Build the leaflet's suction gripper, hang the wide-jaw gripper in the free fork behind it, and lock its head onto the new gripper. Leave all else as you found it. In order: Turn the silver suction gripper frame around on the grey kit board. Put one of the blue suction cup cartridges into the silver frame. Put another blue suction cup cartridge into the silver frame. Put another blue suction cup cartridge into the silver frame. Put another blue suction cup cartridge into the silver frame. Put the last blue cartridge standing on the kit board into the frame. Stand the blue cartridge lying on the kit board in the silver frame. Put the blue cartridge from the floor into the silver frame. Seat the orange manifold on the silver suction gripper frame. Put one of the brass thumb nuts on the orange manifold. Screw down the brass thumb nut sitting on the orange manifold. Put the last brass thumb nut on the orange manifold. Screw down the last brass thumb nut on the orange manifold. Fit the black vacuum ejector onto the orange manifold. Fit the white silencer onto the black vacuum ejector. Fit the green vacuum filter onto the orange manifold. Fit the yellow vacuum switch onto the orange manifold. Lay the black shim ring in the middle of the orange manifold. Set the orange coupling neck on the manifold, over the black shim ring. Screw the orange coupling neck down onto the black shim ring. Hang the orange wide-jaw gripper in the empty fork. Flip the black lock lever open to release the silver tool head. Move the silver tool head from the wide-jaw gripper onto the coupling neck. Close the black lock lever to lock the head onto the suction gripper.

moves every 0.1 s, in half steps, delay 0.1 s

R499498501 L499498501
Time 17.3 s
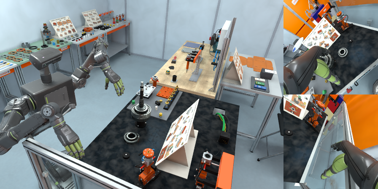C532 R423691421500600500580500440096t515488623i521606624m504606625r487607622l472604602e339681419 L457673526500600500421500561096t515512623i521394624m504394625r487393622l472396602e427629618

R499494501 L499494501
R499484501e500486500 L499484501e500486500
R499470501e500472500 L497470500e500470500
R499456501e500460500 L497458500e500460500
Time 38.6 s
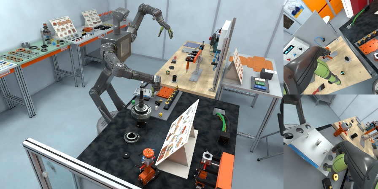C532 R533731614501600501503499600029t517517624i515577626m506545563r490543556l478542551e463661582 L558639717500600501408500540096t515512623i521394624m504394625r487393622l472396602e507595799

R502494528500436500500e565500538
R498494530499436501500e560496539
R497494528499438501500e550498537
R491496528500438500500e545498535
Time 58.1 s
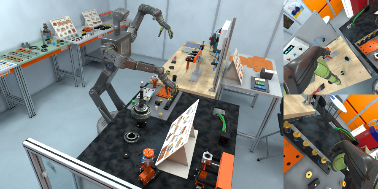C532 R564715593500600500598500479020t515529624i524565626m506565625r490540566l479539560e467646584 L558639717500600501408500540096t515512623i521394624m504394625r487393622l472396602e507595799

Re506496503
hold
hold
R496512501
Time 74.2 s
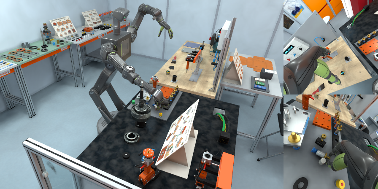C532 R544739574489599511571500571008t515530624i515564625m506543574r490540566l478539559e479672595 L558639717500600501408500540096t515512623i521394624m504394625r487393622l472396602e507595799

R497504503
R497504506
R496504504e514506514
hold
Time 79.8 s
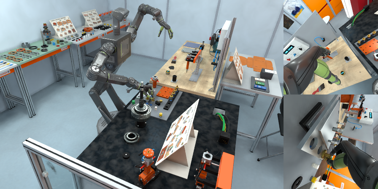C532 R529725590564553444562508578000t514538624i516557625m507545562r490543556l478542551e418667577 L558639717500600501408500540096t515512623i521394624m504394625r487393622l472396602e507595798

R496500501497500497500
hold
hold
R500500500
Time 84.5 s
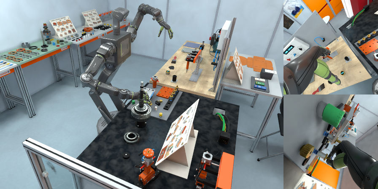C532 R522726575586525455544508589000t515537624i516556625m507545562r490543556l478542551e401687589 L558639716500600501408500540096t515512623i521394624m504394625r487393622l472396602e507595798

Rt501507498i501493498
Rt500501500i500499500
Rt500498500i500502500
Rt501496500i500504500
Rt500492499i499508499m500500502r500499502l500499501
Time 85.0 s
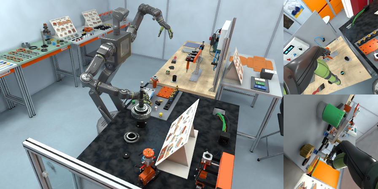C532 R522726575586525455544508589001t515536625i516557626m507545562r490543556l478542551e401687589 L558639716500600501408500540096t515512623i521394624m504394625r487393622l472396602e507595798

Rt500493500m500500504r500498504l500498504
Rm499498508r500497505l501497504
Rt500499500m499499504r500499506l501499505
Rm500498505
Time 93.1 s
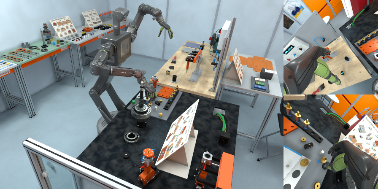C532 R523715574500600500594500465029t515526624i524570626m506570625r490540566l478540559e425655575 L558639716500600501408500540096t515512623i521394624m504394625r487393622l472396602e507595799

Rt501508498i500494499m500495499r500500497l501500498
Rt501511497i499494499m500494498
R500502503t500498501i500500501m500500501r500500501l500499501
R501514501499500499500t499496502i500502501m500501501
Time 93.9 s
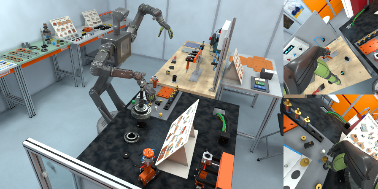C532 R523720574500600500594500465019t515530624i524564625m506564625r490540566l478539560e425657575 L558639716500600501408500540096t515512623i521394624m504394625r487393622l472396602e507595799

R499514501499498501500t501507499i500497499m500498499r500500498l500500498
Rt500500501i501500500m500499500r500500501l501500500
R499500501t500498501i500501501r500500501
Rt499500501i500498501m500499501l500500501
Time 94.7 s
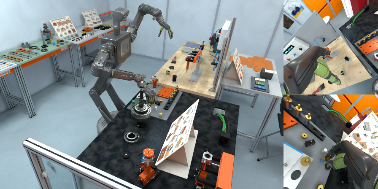C532 R524724574500600499594500466007t515537625i524558626m506560626r490540566l479539560e426658575 L558639716500600501408500540096t515512623i521394624m504394625r487393622l472396602e507595799

Rt500500499i500498499m500494500
Rt500505499i499497499m500499499
Rt501510497i499496498m500498498r500500498l500500499
Rt501515495i498494498m500497497r500500497l501500497
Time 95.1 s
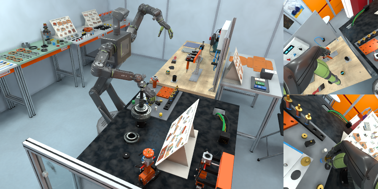C532 R524724574500600499594500466002t515537625i524553626m506555626r490540566l478539560e426658575 L558639716500600501408500540096t515512623i521394624m504394625r487393622l472396602e507595799

Rm500494497r500500497
Ri498494498m500493496r500500497l501501497
Rt501510497m500492496r500500497
Rr500500497l500500498
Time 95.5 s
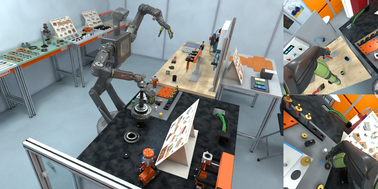C532 R524724574500600499594500466000t515542624i523552625m506558626r490540563l479539557e426658575 L558639716500600501408500540096t515512623i521394624m504394625r487393622l472396602e507595799

Ri499496498m500493497r500500497l500500498
hold
R499496501i499497499r500501497l500501498
R499482501
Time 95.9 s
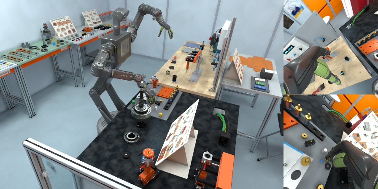C532 R524724574500600499594500466000t515542624i524551625m506558626r490540559l479540554e426658575 L558639716500600501408500540096t515512623i521394624m504394625r487393622l472396602e507595799

R499464501
R499452504t500510496r499501499l500501498
R497444506
R484440521
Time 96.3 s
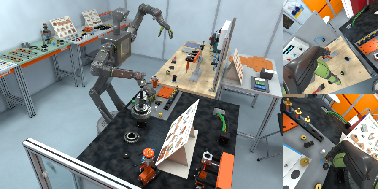C532 R524719574500600499594500466000t515542624i524551625m506558626r490541557l478541552e425656575 L558639716500600501408500540096t515512623i521394624m504394625r487393622l472396602e507595799

R468438539r500502499
R453448557501502499500
R441460568
R435474574
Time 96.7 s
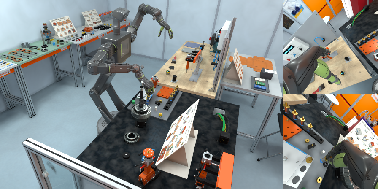C532 R518707581500600499594499466000t515542624i524551625m506558626r490543556l478542551e419654576 L558639716500600501408500540096t515512623i521394624m504394625r487393622l472396602e507595799

R437484576
R444500569
R455512555
R473524532
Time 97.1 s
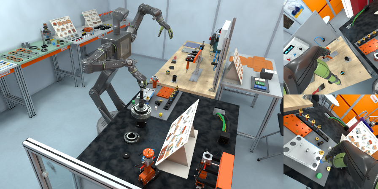C532 R505704597501600499594499465000t515542624i523550625m507558626r490543556l478542551e409653578 L558639717500600501408500540096t515512623i521394624m504394625r487393622l472396602e507595798

R488532514t499507497i500501500
R499522504t499505499i501502501m499493497
R499508501
Rm499492496
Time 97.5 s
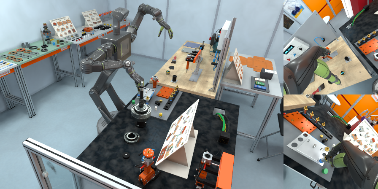C532 R501709601500600500594500465000t516543624i523550625m506558626r490543556l478542551e407654579 L558639716500600501408500540096t515512623i521394624m504394625r487393622l472396602e507595798

Rt500506498i499496499m500496499
Rt501503499
Rt501504498i499496498r500500501l500500501
Rt501505498i499496498m500498499
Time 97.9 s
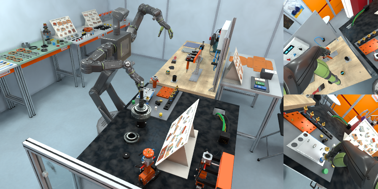C532 R501710601500600500594500465000t515546623i524550626m506554624r490543556l478542551e407654579 L558639716500600501408500540096t515512623i521394624m504394625r487393622l472396602e507595798

Rt501507498i498495498m500497499
Rt502509497i498494498m500496498r500500499l501500500
R494500500
R490504498t502506498i498495498m500497499l500500499
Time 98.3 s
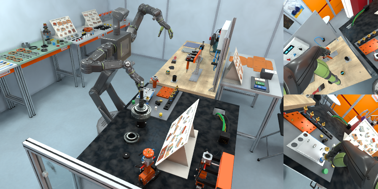C532 R501710601500600500594500465000t514546623i524551626m506553624r490543557l478542552e407654579 L558639716500600501408500540096t515512623i521394624m504394625r487393622l472396602e507595798

R490504498t501501500i499498499m501500500
R494502500t500500499m500501500r500499502l500499501
R497504503i500498499r500499503l501499503
R500508503r500499503
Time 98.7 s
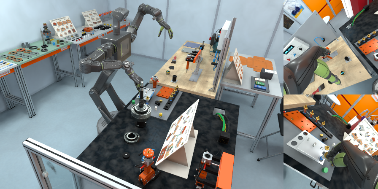C532 R500710600500600500594500465000t514545624i524551626m506554625r490542556l478541551e405654579 L558639716500600501408500540096t515512623i521394624m504394625r487393622l472396602e507595798

R500510503m500499500
R499510501r500500501l500500501
R499508501r500500501
hold
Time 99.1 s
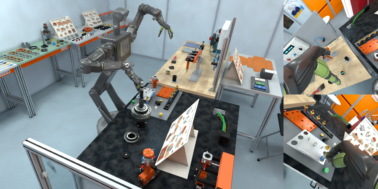C532 R500712600501600500594499466000t514544623i524550625m506554624r490542559l478541554e406654579 L558639717500600501408500540096t515512623i521394624m504394625r487393622l472396602e507595798

R497506500
hold
hold
R499502499
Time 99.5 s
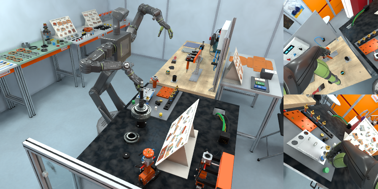C532 R500712601501600500594499466000t514544623i524549625m506553624r490542560l478541554e406654579 L558639717500600501408500540096t515512623i521394624m504394625r487393622l472396602e507595798

R499498499
R499496499
R500492500
R499488501
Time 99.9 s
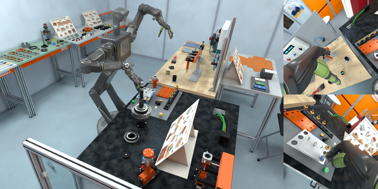C532 R500712600500600500594500465000t514544623i524550625m506554625r490542560l478541554e406654579 L558639716500600501408500540096t515512623i521394624m504394625r487393622l472396602e507595798

R500484503i500499500
R500478503
R500472503
R499466501
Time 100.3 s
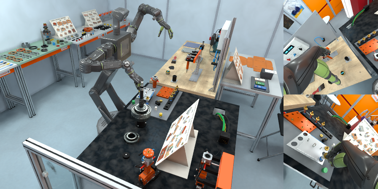C532 R500709600500600500594500465000t514544623i525551626m506554624r490542560l478541554e406654579 L558639716500600501408500540096t515512623i521394624m504394625r487393622l472396602e507595798

R499464501
R499476501
hold
Ri499498499
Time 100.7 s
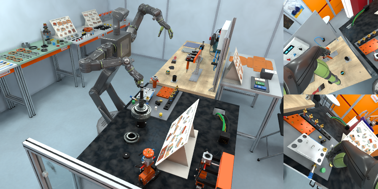C532 R500703600500600500594500465000t514544623i525551626m506554624r490542560l478541554e405653579 L558639716500600501408500540096t515512623i521394624m504394625r487393622l472396602e507595798

hold
hold
Rt501502500
hold
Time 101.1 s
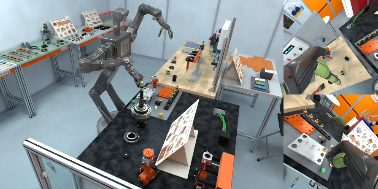C532 R500703600500600500594500465000t514544623i524550625m506554624r490542560l478541554e405653579 L558639716500600501408500540096t515512623i521394624m504394625r487393622l472396602e507595798

hold
hold
hold
hold
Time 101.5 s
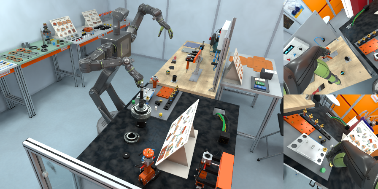C532 R500703600500600500594500465000t514544623i524551625m506554625r490542560l478541554e405653579 L558639716500600501408500540096t515512623i521394624m504394625r487393622l472396602e507595798

Rt500498500i500504501m500498499
Rt500483504i502519504m499490488r500500501l501499501
Rt498466504i496540503m499486470r500500502l501500501
Rt499457501i493544498m500491458r500499504l501499503
Rt502468498i492532495m501499467r500499505l500498503
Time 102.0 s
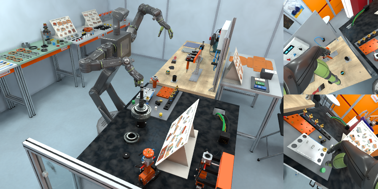C532 R500703600500600500594500465024t513521628i524580629m505540602r490541562l479540555e405653579 L558639716500600501408500540096t515512623i521394624m504394625r487393622l472396602e507595798

Rt502474495i494518495r500499503
Rr500500502l500500502
Ri498503499m500502497
Rt500497499i499501500m500502497
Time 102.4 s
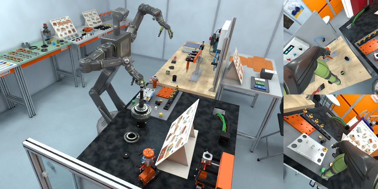C532 R500703600500600500594500465069t515489623i516605624m506542577r490540566l479539559e405653579 L558639716500600501408500540096t515512623i521394624m504394625r487393622l472396602e507595798

Rl500500501
hold
R501496501t500509502i500495502
R515488504t500518502i500488502
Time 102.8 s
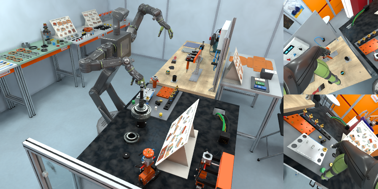C532 R500703600500600500594500465072t515488623i515606624m506544574r490541566l479539560e405653579 L558639716500600501408500540096t515512623i521394624m504394625r487393622l472396602e507595798

R535482505t500516501
R565484507t500511500i500488500e575492483 Le500500500
R589488508t500510500i500490500
R602492510t500514500i500489500
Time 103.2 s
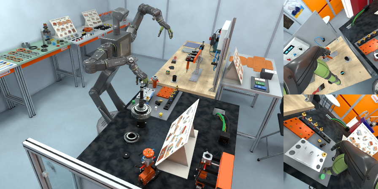C532 R510700601500600500594500466046t515506625i515590626m506544574r490541566l479539560e414653577 L558639716500600501408500540096t515512623i521394624m504394625r487393622l472396602e507595798

R602500513t500513500i500489500
R600504511499498499500t500510500i500490500
R599506510t500509500i500488500
R599508510t500508500i500487500e596500518
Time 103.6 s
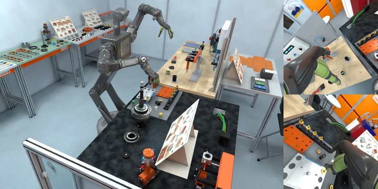C532 R533701603500600500594500466024t515521625i516577626m506544574r490541566l479539560e438652575 L558639716500600501408500540096t515512623i521394624m504394625r487393622l472396602e507595798

R599512510t500500499i500497499e596500524
R599516510t500506498i500492498m500500499r500500499l500501499e592506528
R597524508t500501500i500498500m500500501r500499500l501500500e586512534
R590534507499498499500t500505499i500493499m500500499r500500499l500500499
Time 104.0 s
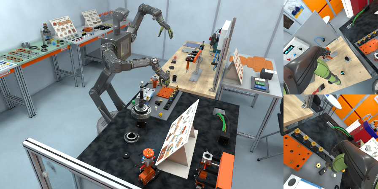C532 R552704604500600500594500466015t515526624i516568625m506544574r490541566l478539559e458652580 L558639717500600501408500540096t515512623i521394624m504394625r487393622l472396602e507595799

R579542507t501507499i501492499m500500497r500500497l500500497
R551544504t500501500i499499500m500500501r500500501l500500501
R521540502t500500501i500501500m500500501r500500501l500500501
R504526499t499497501i499504501m500500502
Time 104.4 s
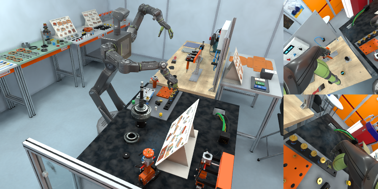C532 R569713606499600500594501467006t516531623i516562625m506543573r490540565l479539559e473657587 L558639717500600501408500540096t515512623i521394624m504394625r487393622l472396602e507595799

Rt500501500i500498500
Rt501506498i501493498m500500498r500500498l501500498
Rt500499500i500501500m500500501r500500501l501500500
R497498500i499504501m500500501r500500501
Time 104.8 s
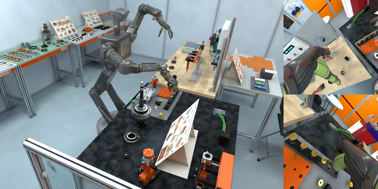C532 R570716606500600500594500467005t515532624i516560624m506543574r490540565l479539559e474659588 L558639717500600501408500540096t515512623i521394624m504394625r487393622l472396602e507595799

hold
Rl500500501
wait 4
R497498500
hold
hold
hold
R499510499
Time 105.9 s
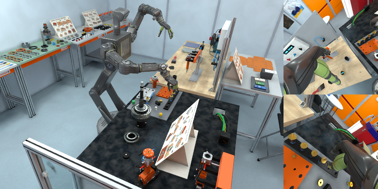C532 R569716606500600500594500467010t515529624i515564625m506544575r490540566l479539560e473659588 L558639717500600501408500540096t515512623i521394624m504394625r487393622l472396602e507595799

R499522496
R499530496t500504499i500495499m500500499r500500499l500500499
R499530499t500502500i500498500m500500499r499500500l500500499
R497526500t500503499i500497499r500500499
